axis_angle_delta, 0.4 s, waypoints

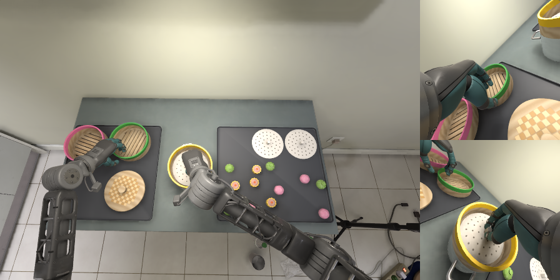R 386 68 114, 6 5 -100, 94 33 8, 3, tips 16 38 124, 24 58 125, 6 53 124, -11 44 56. L 436 346 86, 13 -5 -99, -93 35 -14, 34, tips 15 -22 124, 21 -71 125, 4 -71 125, -12 -72 122. Base. Head 0 69. Camera 216 0 817, 36 0 -93, 0 -100 0

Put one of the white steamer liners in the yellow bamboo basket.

right position: 0.0 0.0 -0.8; rotation: 0.94 -0.29 -0.20 0.1; gripper: 0.0; thumb: 0.0 1.1 -0.4; index: -0.3 -1.1 -0.4; middle: 0.0 -0.1 -0.1; ring: 0.0 -0.1 0.0
left position: 0.0 0.0 0.0; thumb: 0.0 0.0 0.0; index: 0.0 0.0 0.0; middle: 0.0 0.1 0.0; ring: 0.0 0.0 0.0
base: 0.0 0.0 0.0
